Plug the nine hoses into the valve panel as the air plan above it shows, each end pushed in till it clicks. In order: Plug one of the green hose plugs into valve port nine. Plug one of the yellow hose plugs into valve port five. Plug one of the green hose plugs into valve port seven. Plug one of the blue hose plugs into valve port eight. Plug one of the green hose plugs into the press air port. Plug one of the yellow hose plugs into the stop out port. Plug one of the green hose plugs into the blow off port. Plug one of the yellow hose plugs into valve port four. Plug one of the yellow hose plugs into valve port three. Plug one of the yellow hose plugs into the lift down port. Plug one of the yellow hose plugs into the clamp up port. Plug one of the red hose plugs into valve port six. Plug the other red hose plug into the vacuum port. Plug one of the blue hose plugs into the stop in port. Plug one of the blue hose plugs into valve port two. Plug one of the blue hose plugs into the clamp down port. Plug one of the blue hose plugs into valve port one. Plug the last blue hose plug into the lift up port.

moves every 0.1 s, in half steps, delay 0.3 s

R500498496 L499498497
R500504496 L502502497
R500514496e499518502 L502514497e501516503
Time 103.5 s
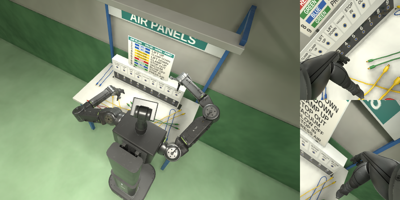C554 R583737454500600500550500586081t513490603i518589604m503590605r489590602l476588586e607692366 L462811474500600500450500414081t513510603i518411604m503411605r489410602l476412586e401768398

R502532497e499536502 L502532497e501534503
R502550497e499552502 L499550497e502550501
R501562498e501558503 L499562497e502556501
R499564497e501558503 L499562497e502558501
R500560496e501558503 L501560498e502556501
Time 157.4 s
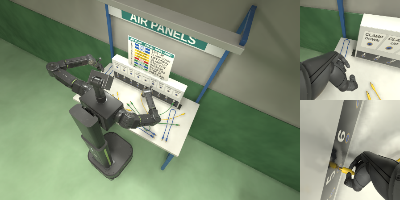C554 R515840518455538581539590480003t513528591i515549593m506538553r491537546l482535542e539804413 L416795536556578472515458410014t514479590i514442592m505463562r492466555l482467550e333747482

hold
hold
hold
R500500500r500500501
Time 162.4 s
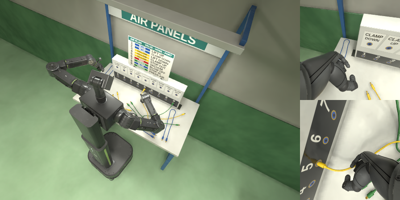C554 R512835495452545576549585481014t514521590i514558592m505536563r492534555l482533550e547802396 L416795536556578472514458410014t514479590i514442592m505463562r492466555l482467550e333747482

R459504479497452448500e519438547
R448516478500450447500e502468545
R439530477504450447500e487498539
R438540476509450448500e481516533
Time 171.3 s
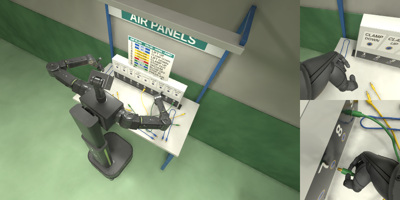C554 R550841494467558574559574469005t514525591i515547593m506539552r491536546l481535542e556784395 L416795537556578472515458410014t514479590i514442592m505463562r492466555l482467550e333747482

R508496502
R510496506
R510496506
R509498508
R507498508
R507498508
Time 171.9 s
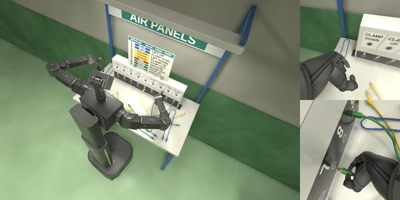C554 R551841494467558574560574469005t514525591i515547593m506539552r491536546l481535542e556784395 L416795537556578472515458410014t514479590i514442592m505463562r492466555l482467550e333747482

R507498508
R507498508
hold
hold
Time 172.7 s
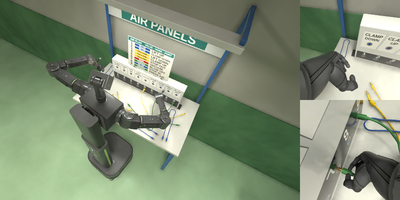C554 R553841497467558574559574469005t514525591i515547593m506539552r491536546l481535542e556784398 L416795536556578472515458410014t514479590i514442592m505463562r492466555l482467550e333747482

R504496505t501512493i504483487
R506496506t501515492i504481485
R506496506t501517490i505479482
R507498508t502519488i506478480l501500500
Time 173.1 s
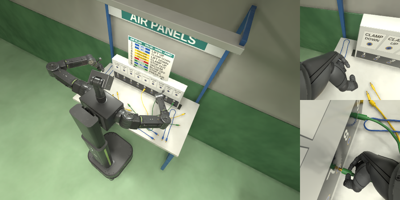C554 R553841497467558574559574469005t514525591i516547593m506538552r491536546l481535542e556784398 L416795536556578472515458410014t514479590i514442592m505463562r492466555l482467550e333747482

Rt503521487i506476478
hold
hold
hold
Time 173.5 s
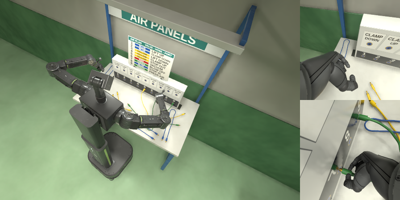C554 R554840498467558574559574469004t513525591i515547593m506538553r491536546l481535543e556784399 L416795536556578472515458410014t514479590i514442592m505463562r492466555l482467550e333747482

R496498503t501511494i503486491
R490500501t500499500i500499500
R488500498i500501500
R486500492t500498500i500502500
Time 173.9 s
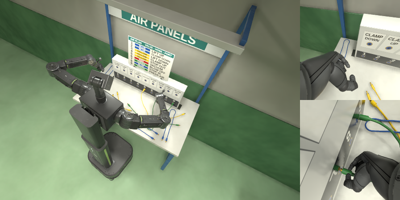C554 R554840498467558574559574469004t513525591i515547594m506538553r491536546l482535542e556784399 L416795536556578472515458410014t514479590i514442592m505463562r492466555l482467550e333747482

R485502487t500497500i500502500
R485502482t500497500i500502500
Rt500497500i499507498m500499504r500499503l500499503
Rt500500499i499507497m500499506
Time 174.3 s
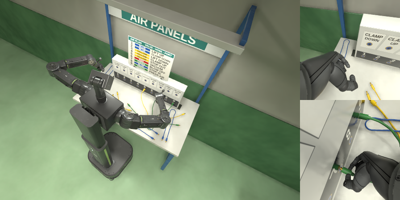C554 R553841498467558574559574469007t514524591i515549594m506538553r491536546l482535542e556784399 L416795537556578472515458410014t514479590i514442592m505463562r492466555l482467550e333747482

Rt501503499i500503498m500499506r500498505l501498505
Ri501495499m500500506r500498507l501498505
Rt501505500i501495500
Rt500504500i500495500l500500502
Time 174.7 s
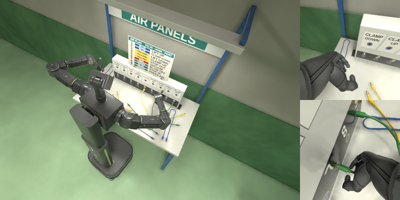C554 R551841496467558574560574469013t513521591i514555592m506537556r491536549l481535545e556785398 L416795536556578472515458410014t514479590i514442592m505463562r492466555l482467550e333747482

Rt500503500i500495500
Rt500502500i500495500
Rt500502500i500495500
Rt500502500i500501500
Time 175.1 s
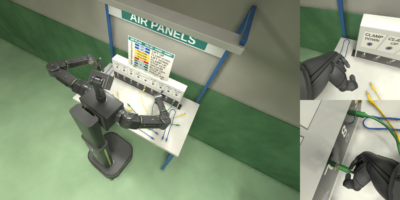C554 R551841497467558574559574469005t514526590i515551591m506536562r491533555l482533550e556785397 L416795537556578472515458410014t514479590i514442592m505463562r492466555l482467550e333747482

Rt501502499i501497498
Rt501509495i502490494m500500498r500500498l500500499
Rt502512493i503487492m500500497l501500498
Rt501510495i502489494r500500497
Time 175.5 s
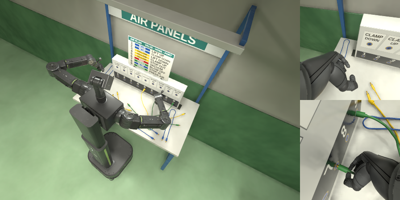C554 R551841496467558574559574469002t514528591i515548592m506537562r491534556l482533550e556785397 L416795536556578472515458410014t514479590i514442592m505463562r492466555l482467550e333747482

R502498501t501507497i502492496m500500497l501501498
R503496506r500500498l501500498
R507494513t500509496i500490495m500500497r500500498l500500498
R509492521t500512494i499489493r500500498l500500498e498492520
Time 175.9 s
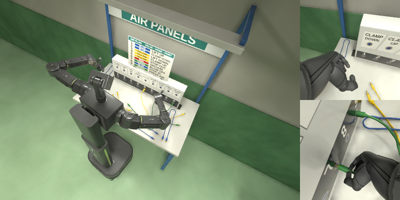C554 R551841496467558574559574469000t515530590i516546591m506537560r492534554l482533548e556785397 L416795536556578472515458410014t514479590i514442592m505463562r492466555l482467550e333747482

R510492524t500514492i499487492m500500497r500500498l500500498
R511496525t501515492i501485491r500500498
Rt503516491i504484490m500500498r500501498l500501498
Ri504483489m500501498r500501498
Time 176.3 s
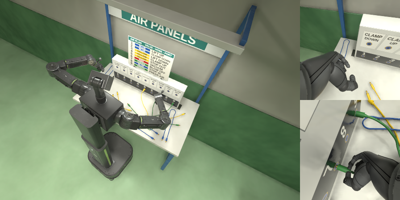C554 R551841496467558574559574468000t515529590i517546591m506537556r492534551l482533546e556785398 L416795536556578472514458410014t514479590i514442592m505463562r492466555l482467550e333747482

hold
Rr500501499l500501499
hold
hold
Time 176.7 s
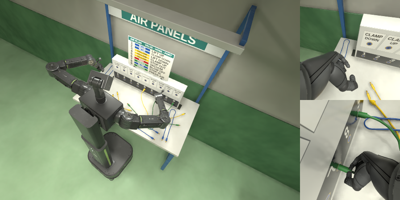C554 R552841498467558574559574468000t514530589i516546591m506537554r492534549l482534544e555784400 L415795536556578472514458410014t514479590i514442592m505463562r492466555l482467550e333747482

hold
Rr500501499
hold
hold
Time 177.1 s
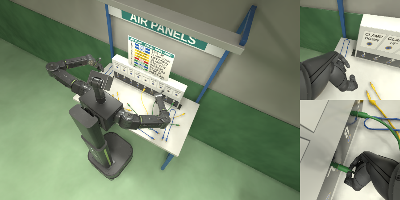C554 R552841498467558574559574468000t514530589i516546591m506538553r492535548l482535543e555784400 L415795536556578473515458410014t514479590i514442592m505463562r492466555l482467550e333747482

R507496513 L502504501
R502496505t502514492i503486491m500500501r500500501l500500501 L505518496503504499500
R499494497t501504498i501497497m500499504r500498502l501498502 L510538487507506499500
R500492491t500494501i499508501m500500505r500498505l501497504 L516572475513512501500
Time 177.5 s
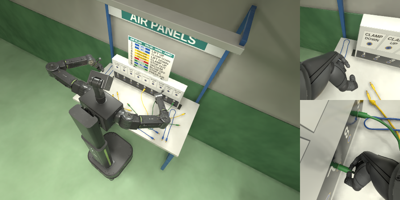C554 R552841498467558574559574468000t514530589i516546591m506538553r492536547l482535543e555784400 L415795536556578473515458410014t514479590i514442592m505463562r492466555l482467550e333747482

R505488487t500490502i499512501m500499507r500499507l500499504 L528600463518518501500
R509482475t500489502i498512501m499500506l500500503 L541620456522522498500
R510478462502500501500t500495500i499506500l500500502 L554626457523524497500
R499480440r500500502 L566624464523522497500
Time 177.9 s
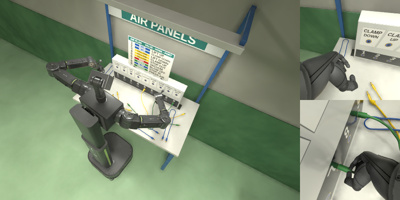C554 R552841498467558574559574469000t514530590i516548591m506537556r492534549l482533545e556784399 L417800535555579474512461408014t514479590i514442592m505463562r492466555l482467550e333746482

R485482420i500499500m500500501l500500501 L571618471521520496500
R475478406499494497500l500500502 L562594480518516496500
R474466396497488494500 L547566485513510498500
R486444394493476487500 L527536492
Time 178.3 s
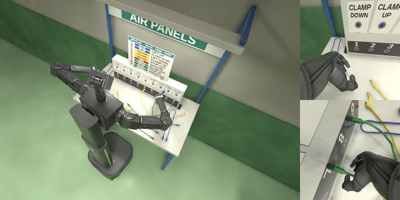C554 R553838492467558575559574469015t514521591i514559591m505537562r492534555l482533548e557782393 L425822529552582476499473404014t514479590i514442592m505463562r492466555l482467550e336753489

R501424395492464482500 L512516495503502499500
R518412395491454475500
R524406392491450472500
R528408385492450470500 L500498500
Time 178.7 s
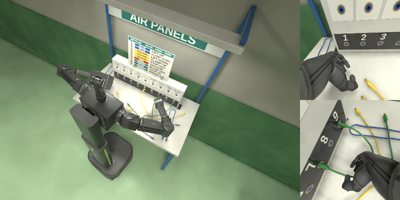C554 R550834478466559573562573471014t514521590i514558592m505537562r492534556l482533550e559777377 L433834526552583479491480402014t514479590i514442592m505463562r492466555l482467550e342763496

R531412380495454472500
R535414377498458476500
R536416378498462478500
R541418383499468481500e430450392
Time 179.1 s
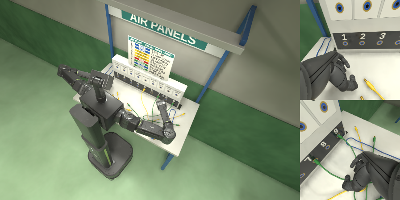C554 R553818457458569559580559487014t514521590i514558592m505537562r492534556l482533550e558766359 L434836526552583479491481402014t514479590i514442592m505463562r492466555l482467550e343764496

R542424393500472484500
R536438415501480489500
R527454440501486494500
R515472465500492496500
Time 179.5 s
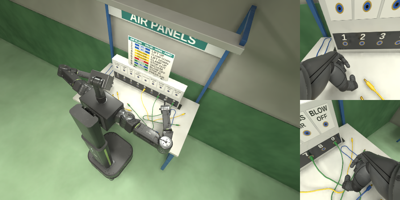C554 R559804437456576548588547505014t514521590i514558592m505537562r492534556l482533550e548755339 L434836526552583479491481402014t514479590i514442592m505463562r492466555l482467550e343764496

hold
R501496494
hold
hold
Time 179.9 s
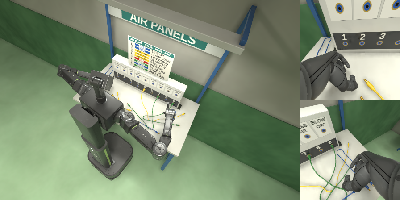C554 R565795425456578544589542514014t514521590i514558592m505537562r492534556l482533550e540752329 L434836526552583479491481402014t514479590i514442592m505463562r492466555l482467550e343764496

hold
hold
hold
R496498500
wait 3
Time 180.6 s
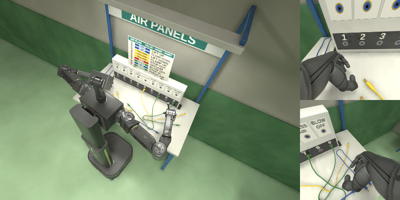C554 R565795424456578544590542515014t514521590i514558592m505537562r492534556l482533550e539751329 L435836526552583479491481402014t514479590i514442592m505463562r492466555l482467550e343764496

hold
B500498499
B498492497
B497484494
B495476491
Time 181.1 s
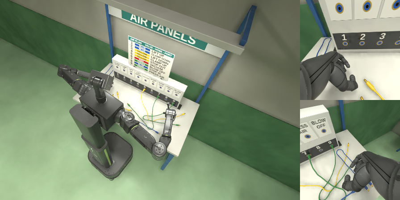C554 R565795424456578544590542515014t514521590i514558592m505537562r492534556l482533550e539751329 L435836526552583479491481402014t514479590i514442592m505463562r492466555l482467550e343764496

B493467487
B491459484
B490453482
B489448480
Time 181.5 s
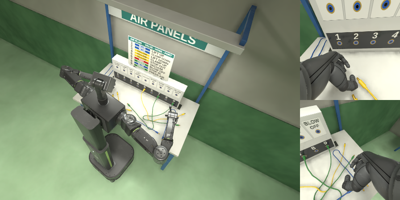C554 R570794416457579545590542513014t514521590i514558592m505537562r492534556l482533550e542751323 L442836521552583478489481403014t514479590i514442592m505463562r492466555l482467550e348764493

B487442478
B486438476
B485435475
B485433474
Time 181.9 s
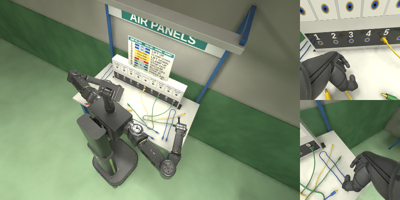C554 R585795393460578547590542508014t514521590i514558592m505537562r492534556l482533550e551751302 L463836504550583475483481403014t514479590i514442592m505463562r492466555l482467550e367764483

B485431474
B485432474
B485433474
B486436475
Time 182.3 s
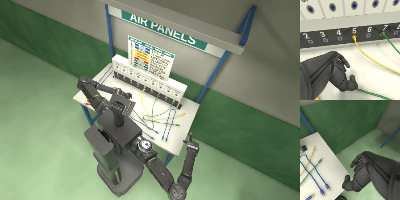C554 R601795364463578550591542502014t514521590i514558592m505537562r492534556l482533550e562751273 L486836483548583472477481405014t514479590i514442592m505463562r492466555l482467550e391764466

B487439477
B488444479
B489450481
B490456483
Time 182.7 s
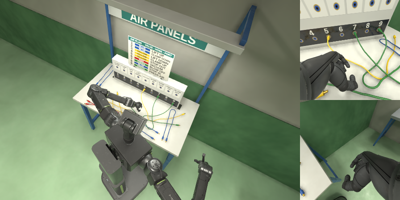C554 R618795325467578553591542494014t514521590i514558592m505537562r492534556l482533550e571751241 L514835453546583468469481407014t514479590i514442592m505463562r492466555l482467550e415764447

B492463485
B494471488
B496479492
B497487496
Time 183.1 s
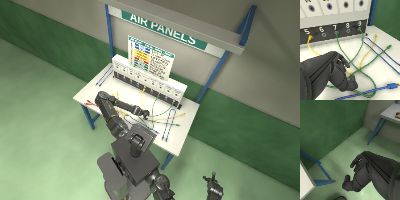C554 R628795299470578555590542489014t514521590i514558592m505537562r492534556l482533550e576751217 L531835433544583466464481409014t514479590i514442592m505463562r492466555l482467550e433764431

hold
R496498503
hold
hold
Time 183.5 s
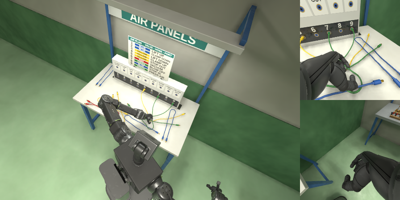C554 R631795289471578555590542488014t514521590i514558592m505537562r492534556l482533550e578751206 L537835424543583465462481409014t514479590i514442592m505463562r492466555l482467550e440764424

hold
hold
hold
hold
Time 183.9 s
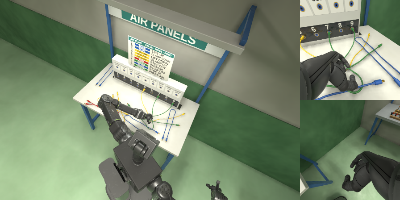C554 R631795289471578555590542487014t514521590i514558592m505537562r492534556l482533550e578751206 L537836425543583465462481409014t514479590i514442592m505463562r492466555l482467550e440764424

L502504488501502498500
L508512473505506496500
L522526453511512492500
L533538438515518490500
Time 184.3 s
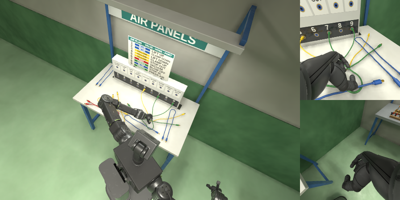C554 R631795289471578555590542487014t514521590i514558592m505537562r492534556l482533550e578751206 L537836425543583465462481409014t514479590i514442592m505463562r492466555l482467550e440764424

L540550437519522487500
L539554446518524485500
L531548465515520485500
L521534480510514490500
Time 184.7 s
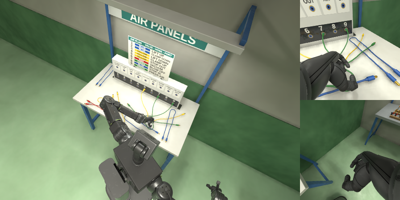C554 R631795289471578555590542487014t514521590i514558592m505537562r492534556l482533550e578751206 L541840417544583467455488412014t514479590i514442592m505463562r492466555l482467550e443768425

L510518490
hold
hold
hold
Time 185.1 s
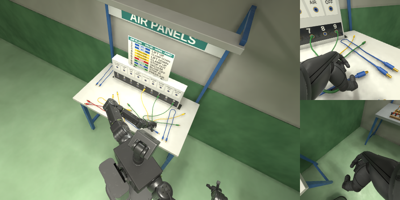C554 R631795289471578555590542487014t514521590i514558592m505537562r492534556l482533550e578751206 L546848412546583469445499417014t514479590i514442592m505463562r492466555l482467550e448778425

hold
hold
L499498502
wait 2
L499500502
hold
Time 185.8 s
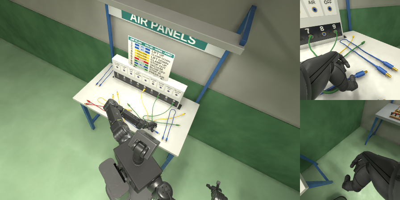C554 R631795289471578555590542487014t514521590i514558592m505537562r492534556l482533550e578751206 L547849411546583469445500417014t514479590i514442592m505463562r492466555l482467550e449779425

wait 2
L502504497
L507512492
L515524485503500499500
L521532482
L521536482
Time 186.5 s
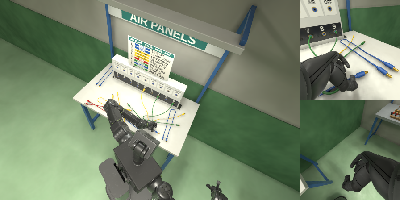C554 R631795289471578555590542488014t514521590i514558592m505537562r492534556l482533550e578751206 L547849412546583469445500417014t514479590i514442592m505463562r492466555l482467550e449779425

L515534485
L510526490
L503518495
L501510498
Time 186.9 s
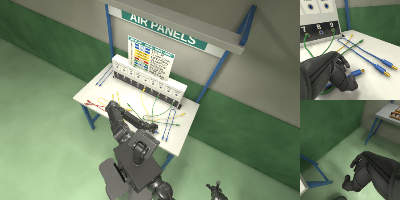C554 R631795289471578555590542487014t514521590i514558592m505537562r492534556l482533550e578751206 L550854409547583469444501417014t514479590i514442592m505463562r492466555l482467550e453785425

hold
Lr500500501
Lt500498500i500503500
Lt501496500i501505500
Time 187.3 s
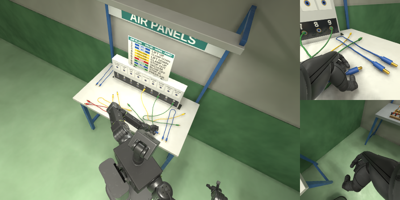C554 R631795289471578555590542488014t514521590i514558592m505537562r492534556l482533550e578751206 L552857408547583470444501417014t514479590i514442592m505463562r492466555l482467550e454788424

Li501505500
Lt500497500i500505500
Lt500498500i501505500
Lt500498500i501505500
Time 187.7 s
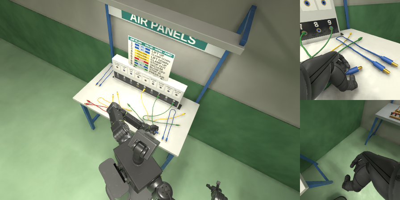C554 R631795289471578555590542488014t514521590i514558592m505537562r492534556l482533550e578751206 L552857408546583470445501417011t514477591i514445592m505463562r492466555l482467550e455788424

Lt500498500
Lt500493496i501508495m500500499r500500499l500500499
Lt502484491i503516489m500500497r500500498l500500498
Lt503478486i505521484r500500498l501500498
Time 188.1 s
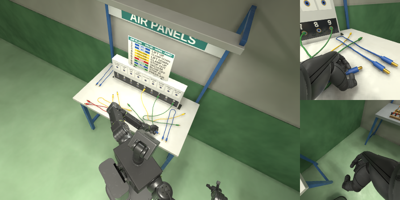C554 R631795289471578555590542488014t514521590i514558592m505537562r492534556l482533550e578751206 L552857408546583470445501417005t515474591i515450592m505463562r492466555l482467550e455788424

L499500497m500500497r500500498l501499498
L497490496t503478486i505521484m500500497r500500498l501499498
L497478496t503477486i505522484r500500498l500500498
L497460498t503477485i505522483m500500497r500500498l500500498
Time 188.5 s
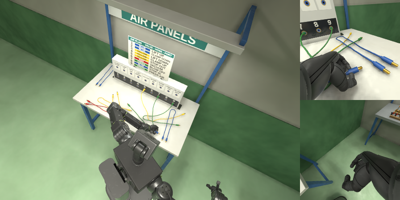C554 R631795289471578555590542487014t514521590i514558592m505537562r492534556l482533550e578751206 L552857409546583470444501417004t515473590i515451592m506463560r492466554l482467548e455788424

L498448499t502481488i504519486r500500498l500500498
L497448501t501485492i503515490m500500498r500500498e494468510
L498456499t501489494i502512492m500500498r500500498l500500498
L498472499m500500498r500499498
